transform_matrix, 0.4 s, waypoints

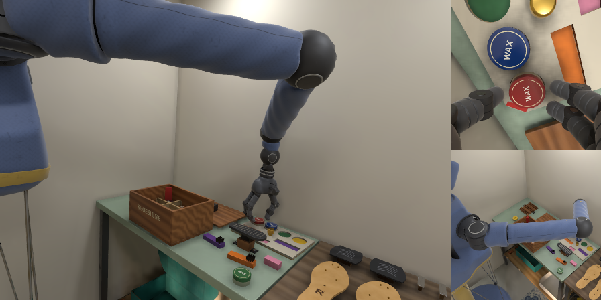R 843 -373 44, 5 10 -99, -84 54 1, 56, tips 0 -39 176, 15 40 178, -15 38 178. Base. Camera -38 -796 421, 81 57 -11, 58 -81 7
matrix: -0.534 -0.844 0.048 0.843 -0.838 0.536 0.102 -0.373 -0.112 0.014 -0.994 0.044; gripper: 0.056; thumb: 0.000 -0.039 0.176; index: 0.015 0.040 0.178; middle: -0.015 0.038 0.178
base: 0.000 0.000 0.000

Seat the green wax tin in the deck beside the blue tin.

matrix: -0.518 -0.855 0.038 0.790 -0.850 0.519 0.089 -0.392 -0.096 0.014 -0.995 0.098; gripper: 0.059; thumb: 0.000 -0.040 0.176; middle: -0.015 0.040 0.178
